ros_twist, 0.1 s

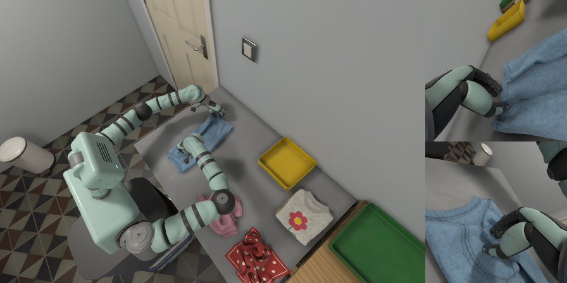R 457 49 29, 1 -4 -100, -26 96 -4, 23, tips 13 22 105, 18 57 106, 3 57 105. L 733 101 29, 1 -16 -99, -58 81 -14, 21, tips 12 -23 104, 18 -57 105, 4 -56 105. Base. Camera 354 -458 983, 23 42 -88, 76 -64 -11

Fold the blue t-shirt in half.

right_twist: {linear: {x: 0.028, y: -0.045, z: 0.002}, angular: {x: -0.04, y: 0.01, z: -0.02}}
right_gripper: {position: 0.026}
right_thumb: {thumb_x: 0.000, thumb_y: 0.000, thumb_z: 0.000}
right_index: {index_x: 0.000, index_y: 0.000, index_z: 0.000}
right_middle: {middle_x: 0.000, middle_y: 0.000, middle_z: 0.000}
left_twist: {linear: {x: 0.010, y: -0.030, z: -0.005}, angular: {x: 0.00, y: 0.00, z: 0.00}}
left_gripper: {position: 0.024}
left_thumb: {thumb_x: 0.000, thumb_y: 0.000, thumb_z: 0.000}
left_index: {index_x: 0.000, index_y: 0.000, index_z: 0.000}
left_middle: {middle_x: 0.000, middle_y: 0.000, middle_z: 0.000}
cmd_vel: {linear: {x: 0.000, y: 0.000}, angular: {z: 0.00}}
